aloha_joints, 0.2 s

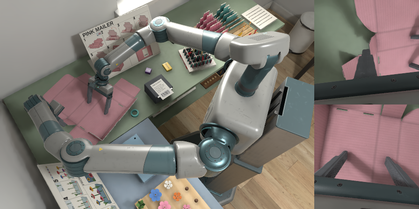R joints 77 13 -96 75 -91 55 -20, 680 82 19, 7 42 -90, 99 -17 0, 109. L joints 91 28 -110 57 -71 72 -165, 763 261 73, -2 -14 -99, -17 -98 14, 0. Torso joints 685. Base. Camera 162 520 1185, 17 -44 -88, -91 -41 3
[1.585, 0.495, -1.913, 0.996, -1.232, 1.253, -2.882, 0.00, 1.352, 0.232, -1.672, 1.309, -1.590, 0.953, -0.354, 0.85, 0.685, 0.000, 0.000, 0.000]

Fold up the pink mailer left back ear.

[1.534, 0.500, -1.826, 0.967, -1.128, 1.251, -2.944, 0.00, 1.337, 0.222, -1.680, 1.289, -1.597, 0.944, -0.361, 0.85, 0.684, 0.000, 0.000, -0.001]
